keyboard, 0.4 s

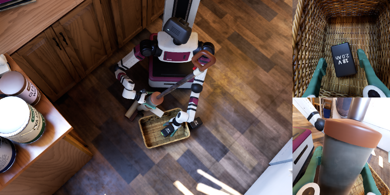R 77 1867 615, 94 29 -16, -18 4 -98, 97. L 187 2106 453, -42 86 -29, -55 1 84, 85. Camera 2190, 1 95 32, 100 -1 0

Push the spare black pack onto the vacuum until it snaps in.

R> x8 L> d28 r68 w1 e1 z15
